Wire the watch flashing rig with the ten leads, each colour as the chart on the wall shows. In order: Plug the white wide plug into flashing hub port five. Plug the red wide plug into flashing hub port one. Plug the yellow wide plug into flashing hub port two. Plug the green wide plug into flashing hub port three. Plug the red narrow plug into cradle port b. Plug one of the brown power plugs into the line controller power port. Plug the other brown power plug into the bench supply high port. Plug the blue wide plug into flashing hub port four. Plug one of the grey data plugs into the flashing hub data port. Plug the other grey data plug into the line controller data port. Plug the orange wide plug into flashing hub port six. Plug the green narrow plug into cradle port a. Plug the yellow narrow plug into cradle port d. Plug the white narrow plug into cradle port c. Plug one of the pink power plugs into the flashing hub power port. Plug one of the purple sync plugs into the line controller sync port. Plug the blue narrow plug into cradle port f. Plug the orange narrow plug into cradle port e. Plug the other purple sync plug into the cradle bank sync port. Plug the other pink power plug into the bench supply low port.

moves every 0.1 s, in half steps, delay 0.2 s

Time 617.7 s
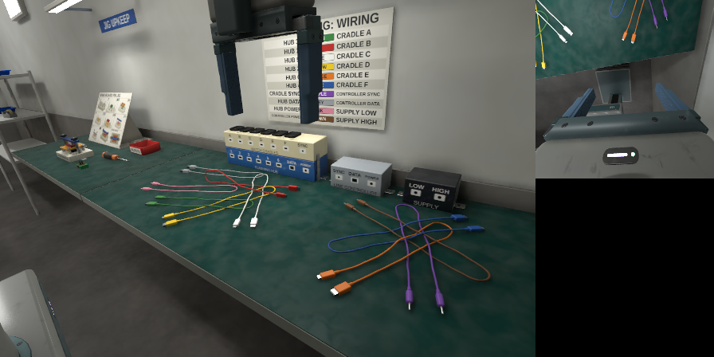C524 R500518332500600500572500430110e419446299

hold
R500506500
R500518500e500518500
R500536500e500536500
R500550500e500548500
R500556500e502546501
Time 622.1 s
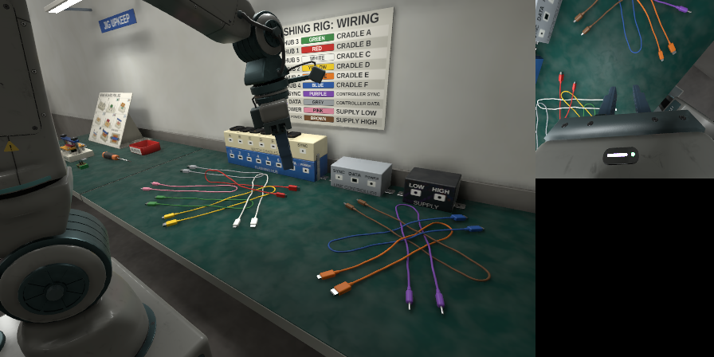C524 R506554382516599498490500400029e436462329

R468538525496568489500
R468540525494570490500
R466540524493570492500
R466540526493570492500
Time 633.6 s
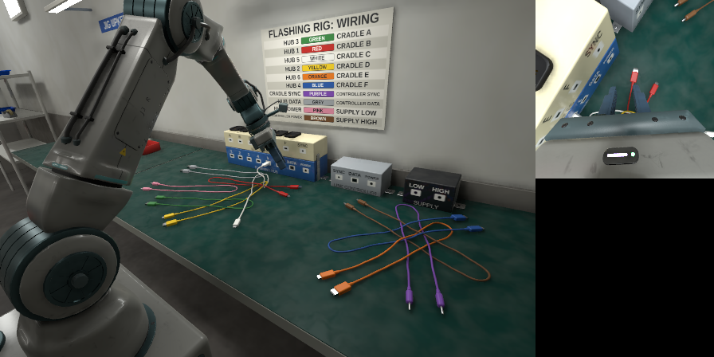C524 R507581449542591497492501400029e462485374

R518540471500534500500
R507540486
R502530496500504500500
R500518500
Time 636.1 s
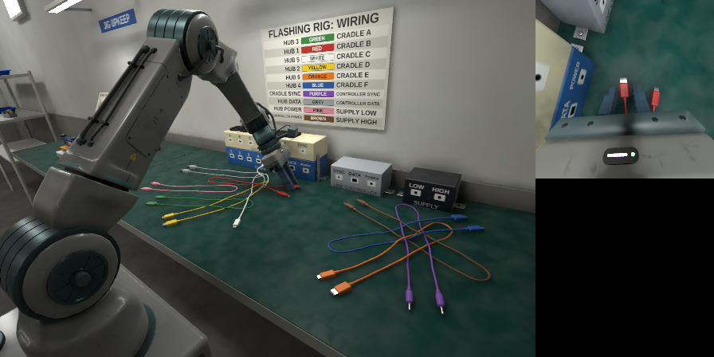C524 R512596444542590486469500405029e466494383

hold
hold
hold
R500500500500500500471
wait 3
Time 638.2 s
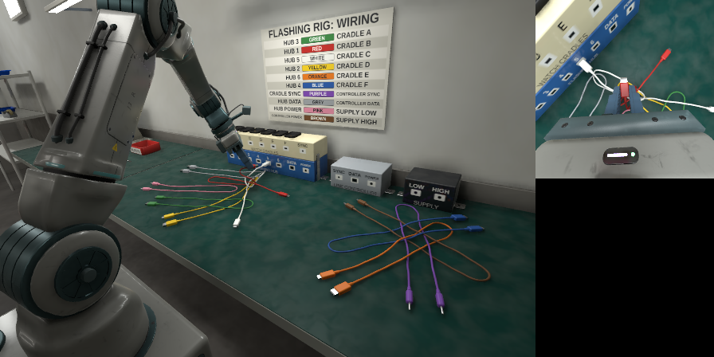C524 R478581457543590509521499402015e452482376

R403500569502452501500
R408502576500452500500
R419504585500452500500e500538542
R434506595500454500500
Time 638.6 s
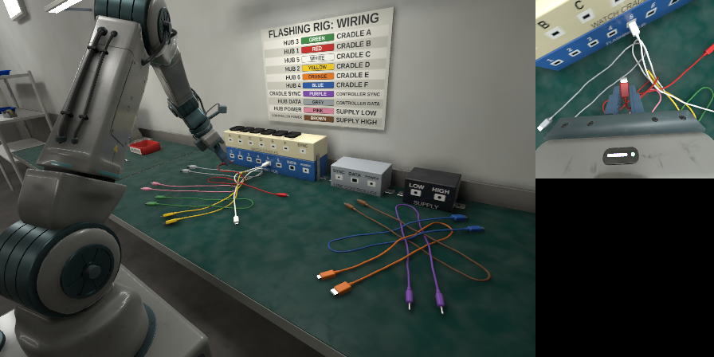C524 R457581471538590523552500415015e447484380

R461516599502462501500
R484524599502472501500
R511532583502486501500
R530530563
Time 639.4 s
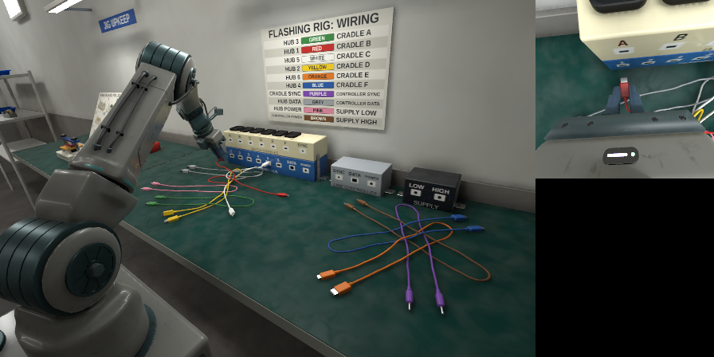C524 R451589501528590534577500437015e449505399

hold
R502498501
hold
hold
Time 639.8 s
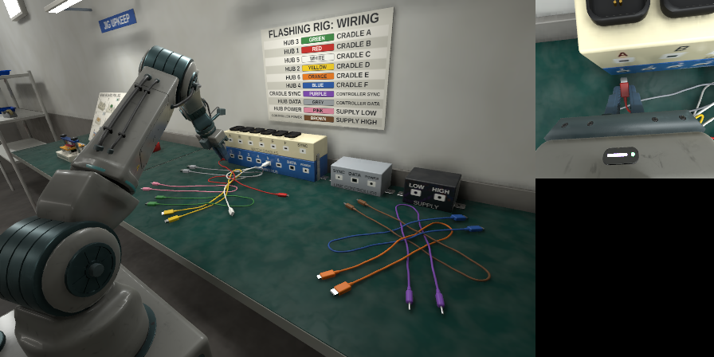C524 R452589503528590534577500437015e450507400

hold
hold
hold
hold
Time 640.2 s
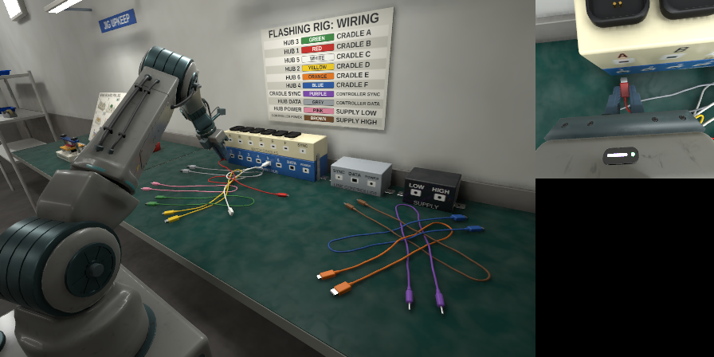C524 R452589503528590534577500436015e450507400

R503500504499500502500
R505500507
R509500509
R510500511
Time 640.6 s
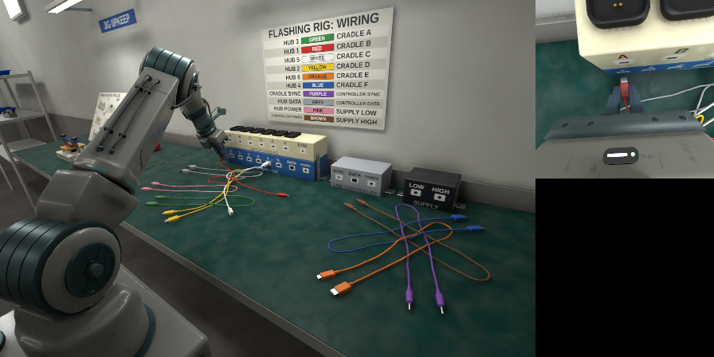C524 R453589503527590534577500436015e450507401

R511500514
R511502514
R514500518
R518500522504500497500
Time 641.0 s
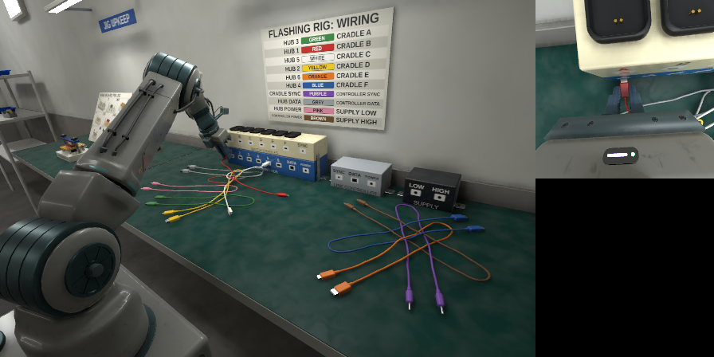C524 R454589506527590533577500436015e450510402

R517500519
hold
R505500504503500499500
R499500497502500501500
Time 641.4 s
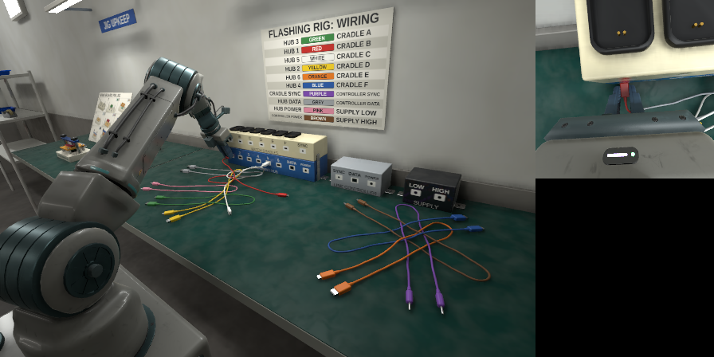C524 R455589507527590533577500437015e450513403

R498500495
hold
R500498496
hold
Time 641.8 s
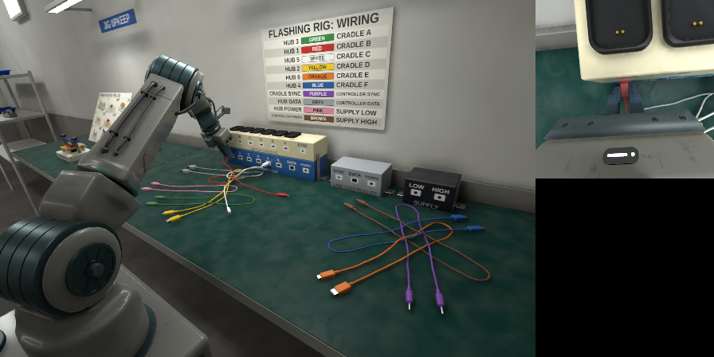C524 R455589507527590534578501437015e450511403

hold
R501498498500500500500
hold
hold
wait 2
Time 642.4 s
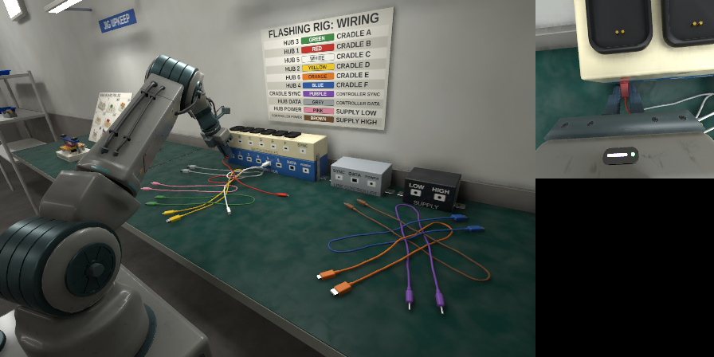C524 R455589507527590534578501437015e451511403

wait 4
R500500500500500500514
hold
hold
hold
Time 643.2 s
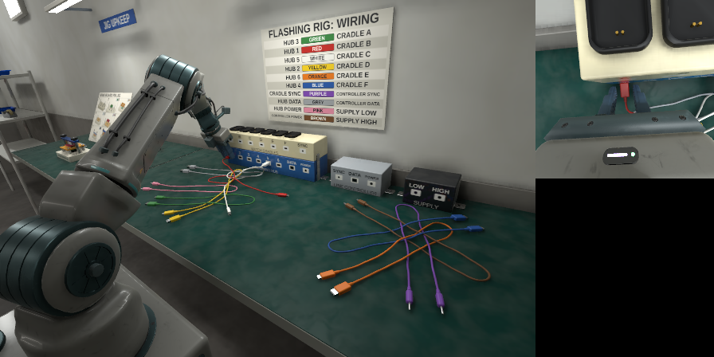C524 R455589507527590534578501437029e450511403

R496492494
R490474480
R483456461498498499500
R478454440498486499500
R475466428500472500500
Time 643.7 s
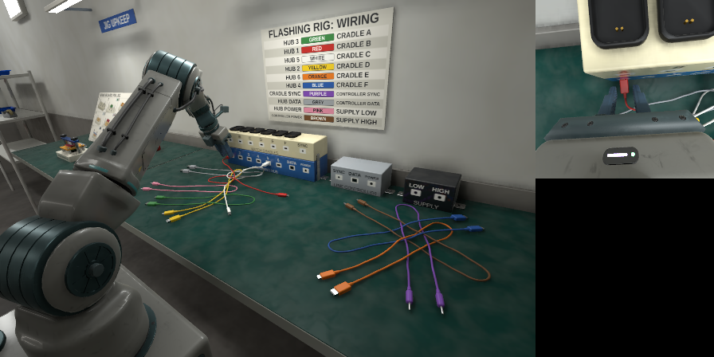C524 R454586505527590534578501437029e450509401

R478480425500454500500
R478490430500440500500
R480498435498430499500e562466435
R480498435498428499500e572478439
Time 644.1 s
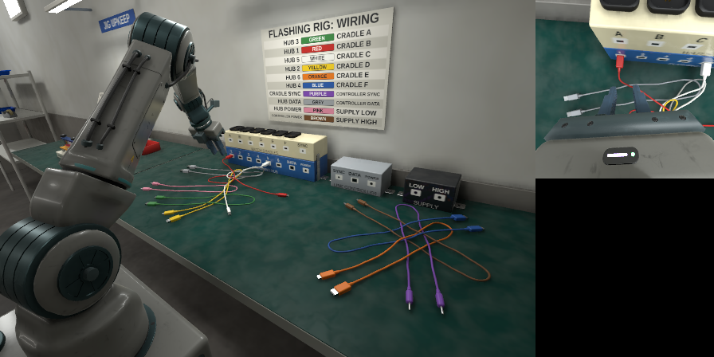C524 R449580491519590539590500457029e453495390

R481498433500428500500e577490442
R479500432499428502500
R480502431499428502500
R480502431497426501500
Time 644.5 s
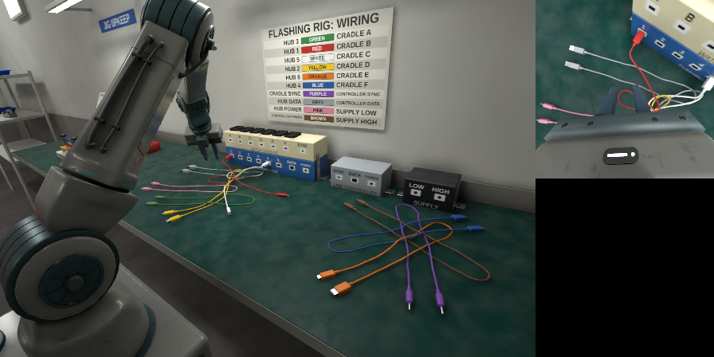C524 R445579478499590543600499504029e466489377

R480500431500426500500
R480500431500428500500
R483500430500428500500e580554467
R482500427497428501500e577562473
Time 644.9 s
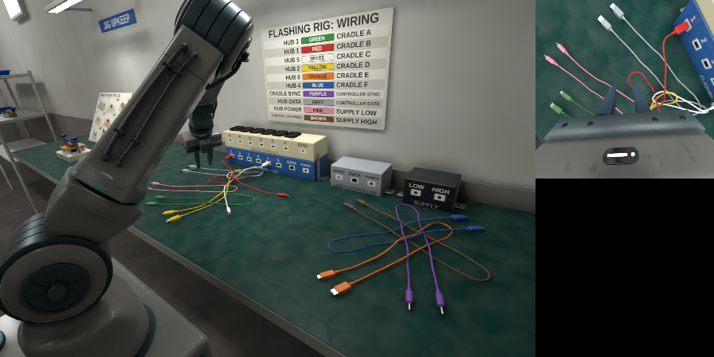C524 R441580464478590537586499552029e482492367

R485502426497428501500
R485500426499428502500
R485500426500426500500
R486500427500428500500
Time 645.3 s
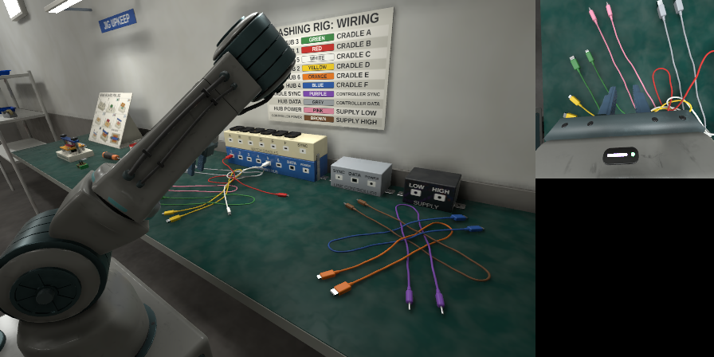C524 R437580449464591522551500586029e496502361

R487500425498428499500
R487502425497428501500e525546503
R487504425497428501500e521544508
R489508426498430499500e515538510
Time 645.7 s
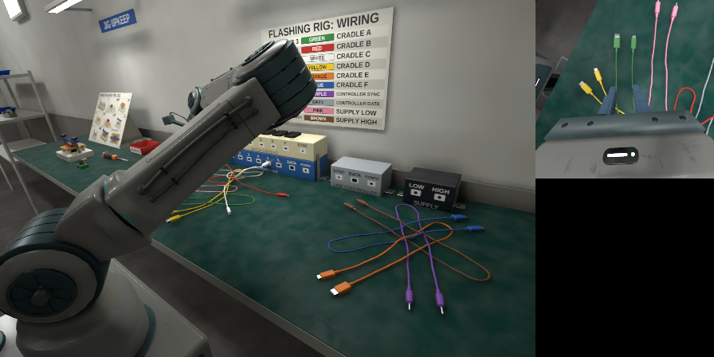C524 R434580434458591502503499600029e503511358

R491510427500432500500
R493518432500442500500
R493534441498458499500
R493544454498476499500
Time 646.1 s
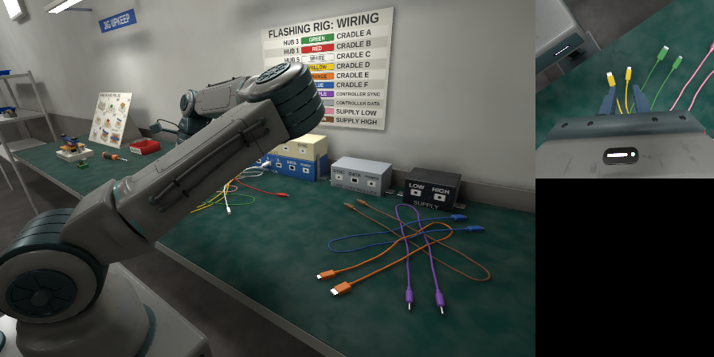C524 R432581419462591482456499590029e506519360

R496542476498488499500
R500532491
R500518500500500500500
R500508500
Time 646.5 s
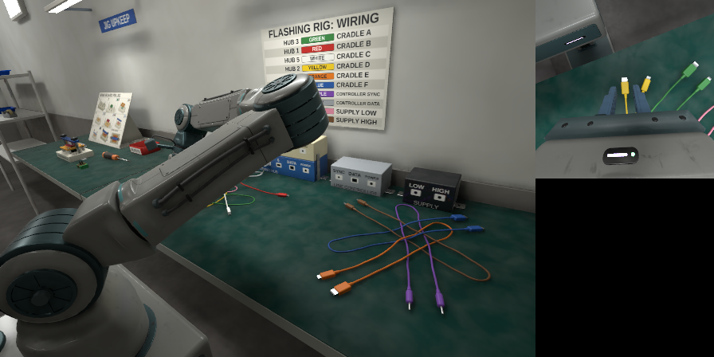C524 R431589411466591476442500582029e508523360

hold
R500502500
hold
hold
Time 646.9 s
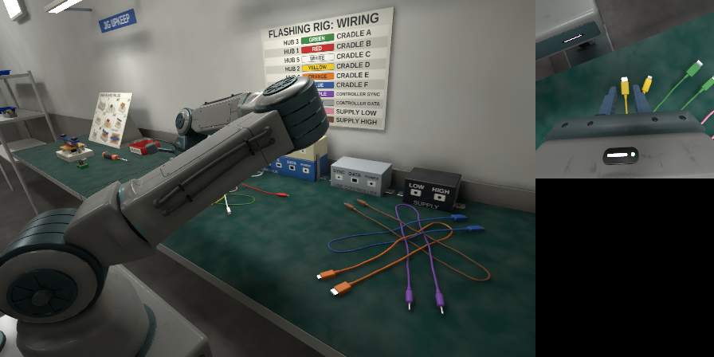C524 R430591411466591476443500582029e508524361

hold
R498502499
R498506499500502500500
R498508499
R498510499
R496510498499502502500
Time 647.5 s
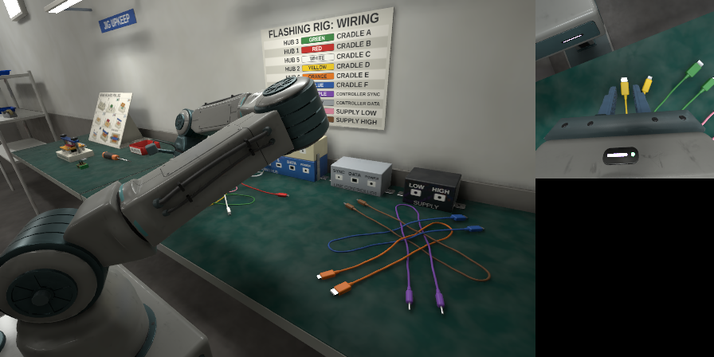C524 R430592411466591476443500582029e508524361

R496510498
R498510499
R498510499
R498512499
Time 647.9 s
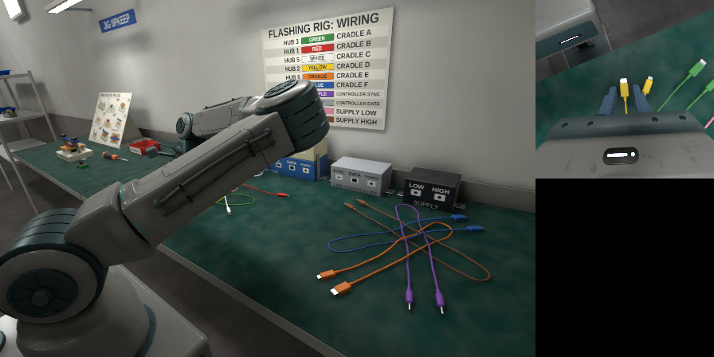C524 R430594411465590476444500583029e509525361

R500512500e506514501
R500512500e504510502
R500512500e504508500
R500500500
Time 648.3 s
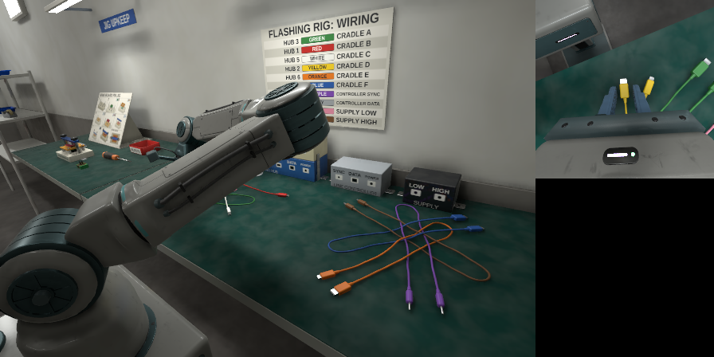C524 R429596411465590476444500583029e509526362

hold
hold
hold
hold
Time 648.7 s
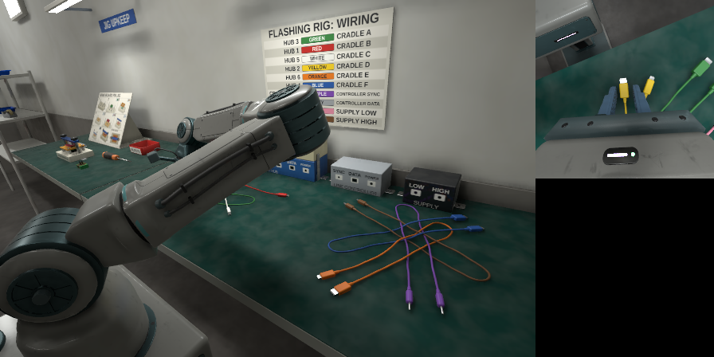C524 R430596411465590476444500583029e509527362

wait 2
R500500500502500501471
hold
R500500500
hold
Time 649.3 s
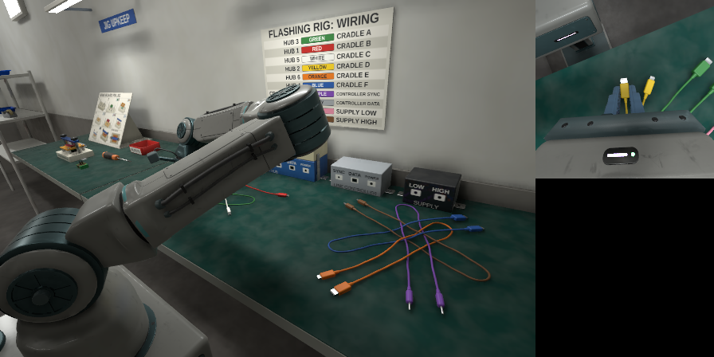C524 R430596411464590476444500583015e509527362

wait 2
R501474503500502500500
R501448507498506499500
R504436524500522500500
R507446541500540500500
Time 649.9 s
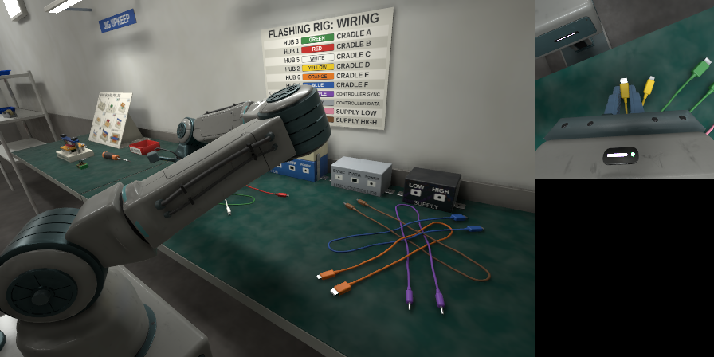C524 R430595411464590477444500583015e509526361

R512460554500558500500e495468478
R511474561500566500500
R513486566500570500500
R514492567502572501500
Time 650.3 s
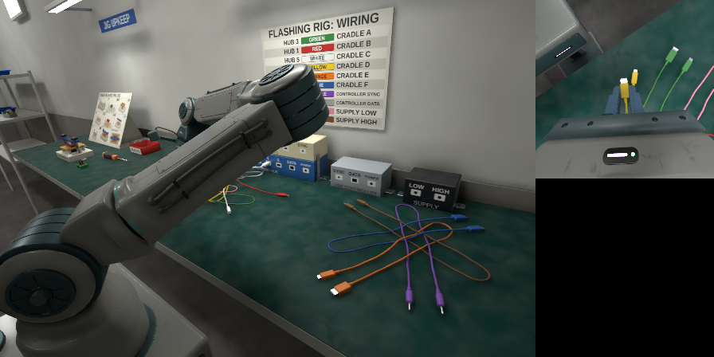C524 R431584418460591486467500594015e507519358

R516496568502572501500
R516498568502572501500
R516500568500572500500e466450501
R517500566500572500500e459446507
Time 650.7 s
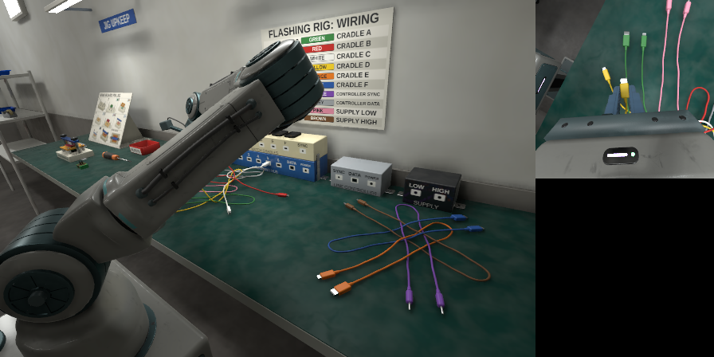C524 R434582432458590507516500599015e504510355

R520500565500572500500e448442511
R522500566502572501500e436436518
R522502566502572501500e424436524
R522502564501572498500e416440531
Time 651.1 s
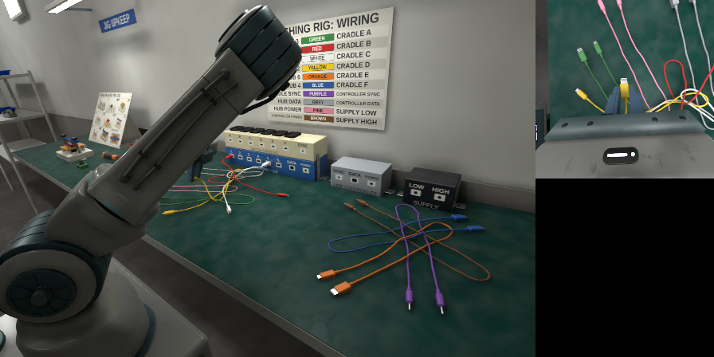C524 R438582445466590526561501579015e496500356

R521502563501572498500
R521498563500572500500
R523498562500572500500
R524498560500572500500
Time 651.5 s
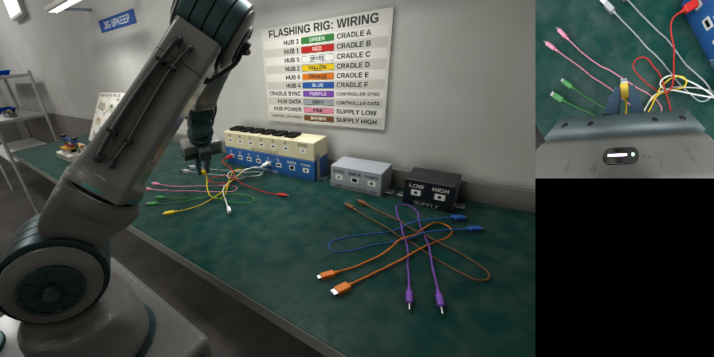C524 R442583458483590539592500540015e480488362

R524500560501572498500
R523502558501574498500e429504555
R524504556500572500500e441518558
R527508555500570500500e451528561
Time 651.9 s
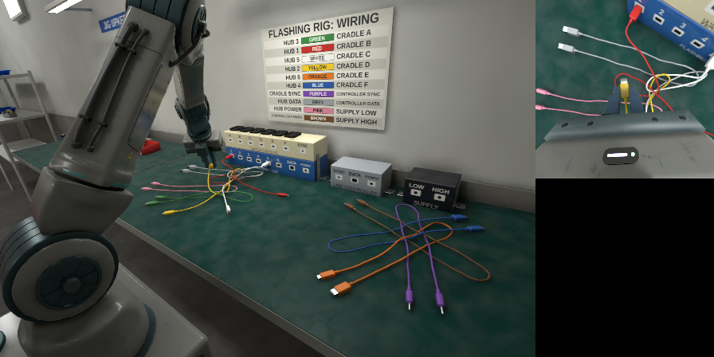C524 R447582471503590543600501491015e463484372

R529510560500560500500
R530516561501548498500
R537526562500528500500
R539530557
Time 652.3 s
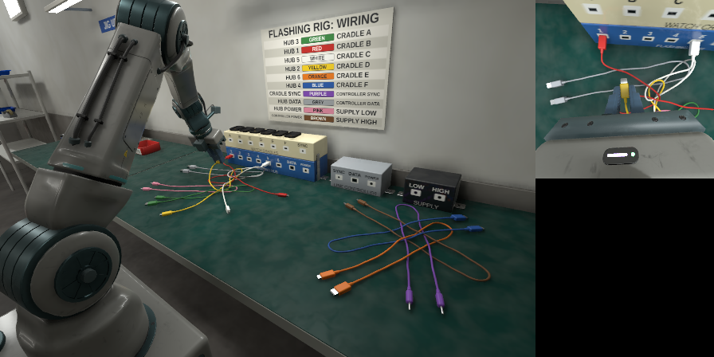C524 R452583482523590537584501447015e453489384

R535524543500502500500
R524512529
R512502517
R507500508
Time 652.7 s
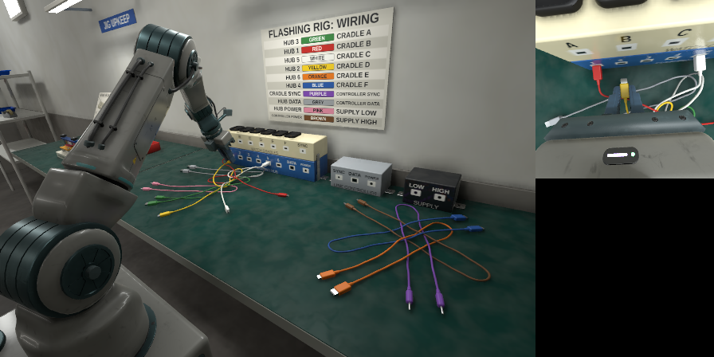C524 R460589493527591533577500436015e453499394

R503500504
hold
hold
hold
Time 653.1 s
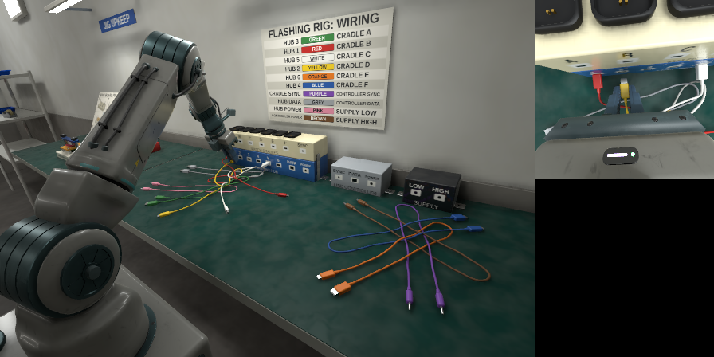C524 R462589496527590533577500436015e454501395

hold
R503498504
R505498509
R509498513
R509500513
R511500514
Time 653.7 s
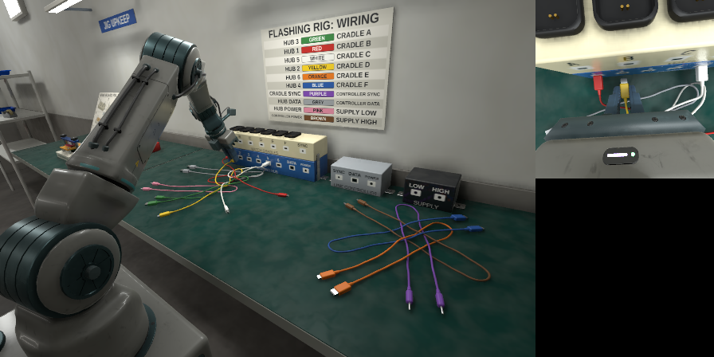C524 R462589496527590533577500436015e454502396

R511500514501500498500
R515500519
R518500522
R517500519
